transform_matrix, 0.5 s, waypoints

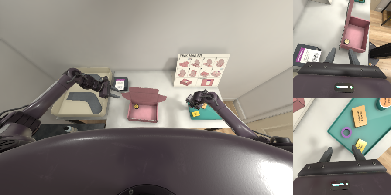R 448 -360 80, 20 -20 -96, -70 -72 0, 64. L 480 207 202, 7 -64 -77, -99 -12 1, 42. Base. Head 0 63. Camera 118 0 856, 45 0 -89, 0 -100 0
right matrix: 0.686 -0.699 0.202 0.448 -0.671 -0.715 -0.196 -0.360 0.281 -0.001 -0.960 0.080; gripper: 0.064
left matrix: 0.097 -0.993 0.065 0.480 -0.761 -0.116 -0.638 0.207 0.641 0.012 -0.767 0.202; gripper: 0.042
base: 0.000 0.000 0.000
head: -0.001 1.099

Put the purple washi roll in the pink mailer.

right matrix: 0.624 -0.764 0.165 0.461 -0.738 -0.645 -0.196 -0.404 0.257 0.000 -0.967 0.072
left matrix: 0.097 -0.993 0.065 0.479 -0.762 -0.116 -0.637 0.207 0.641 0.012 -0.768 0.202
head: 0.001 1.098
